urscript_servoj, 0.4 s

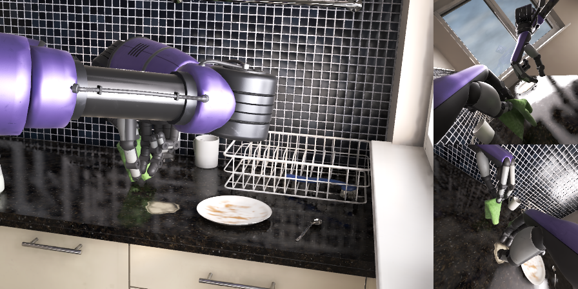R joints 84 5 -90 103 -133 76 -111, 627 204 112, 0 0 -100, 84 54 0, 24, tips 26 56 217, 41 107 219, 11 107 219, -17 70 116, -38 69 104. L joints 59 79 -72 104 160 -36 -92, 702 412 155, 30 -51 -81, -36 72 -59, 0, tips 25 -67 218, 43 -90 220, 11 -93 219, -18 -75 98, -39 -73 89. Torso joints 506. Camera -12 -1170 614, 52 81 -27, 85 -53 4
servoj([1.4706, 0.0849, -1.5778, 1.7956, -2.3132, 1.3290, -1.9328]) # right
rq_move(218) # right
set_thumb([0.026, 0.056, 0.217]) # right
set_index([0.041, 0.107, 0.219]) # right
set_middle([0.011, 0.107, 0.219]) # right
set_ring([-0.017, 0.070, 0.116]) # right
set_little([-0.038, 0.069, 0.104]) # right
servoj([1.0305, 1.3841, -1.2648, 1.8093, 2.8007, -0.6228, -1.6037]) # left
rq_move(255) # left
set_thumb([0.025, -0.067, 0.218]) # left
set_index([0.043, -0.090, 0.220]) # left
set_middle([0.011, -0.093, 0.219]) # left
set_ring([-0.018, -0.075, 0.098]) # left
set_little([-0.039, -0.073, 0.089]) # left
set_torso([0.506])

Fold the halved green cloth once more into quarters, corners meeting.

servoj([1.4703, 0.0840, -1.5779, 1.7929, -2.3112, 1.3283, -1.9349]) # right
rq_move(217) # right
set_thumb([0.027, 0.056, 0.217]) # right
set_index([0.041, 0.108, 0.219]) # right
set_middle([0.011, 0.106, 0.219]) # right
set_little([-0.037, 0.068, 0.104]) # right
servoj([0.7985, 1.3185, -1.0420, 1.8029, 2.8913, -0.5339, -1.7168]) # left
set_thumb([0.029, -0.090, 0.210]) # left
set_index([0.039, -0.077, 0.215]) # left
set_middle([0.010, -0.081, 0.214]) # left
set_ring([-0.018, -0.076, 0.097]) # left
set_little([-0.037, -0.073, 0.090]) # left
